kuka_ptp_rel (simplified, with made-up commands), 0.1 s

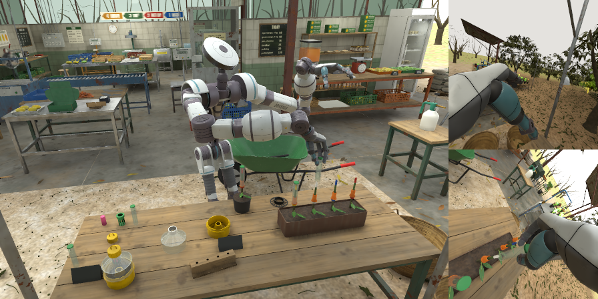R joints 99 23 -80 76 100 -58 -53, 817 80 405, 33 5 -94, -10 100 2, 19, tips 21 37 153, 34 77 154, 9 76 155. L joints 46 61 13 135 35 -89 84, 590 450 714, 81 -20 -55, -49 -75 -44, 119, tips 21 14 152, 30 -130 154, 6 -130 154. Torso joints 541. Base. Camera 1609 -964 1041, -77 48 -42, 54 84 -2

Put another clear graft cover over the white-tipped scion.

R: PTP_REL {A1 -0.78, A2 -0.08, A3 0.16, A4 -0.36, A5 0.40, A6 -0.06, A7 -0.33}
R: GRIP(4.0)
L: PTP_REL {A1 -0.05, A2 -0.01, A3 0.08, A4 0.01, A5 0.02, A6 0.01, A7 -0.02}
